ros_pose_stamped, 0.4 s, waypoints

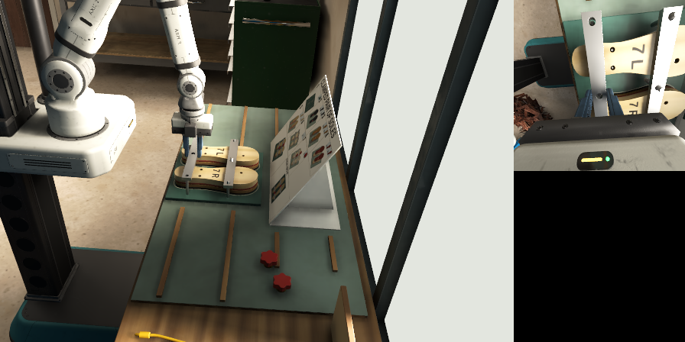R 379 25 90, 0 0 -100, 100 1 0, 26. Base. Camera 578 -1077 811, -1 82 -57, 100 5 6
pose: {position: {x: 0.3790, y: 0.0248, z: 0.0895}, orientation: {x: -0.703, y: -0.711, z: 0.000, w: 0.001}}
gripper: {position: 0.0259}
base: {forward: 0.0000, left: 0.0000, turn_left: 0.000}

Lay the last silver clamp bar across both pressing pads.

pose: {position: {x: 0.3795, y: 0.0250, z: 0.0739}, orientation: {x: -0.703, y: -0.711, z: -0.004, w: -0.005}}
gripper: {position: 0.0169}
base: {forward: -0.0001, left: 0.0000, turn_left: 0.000}
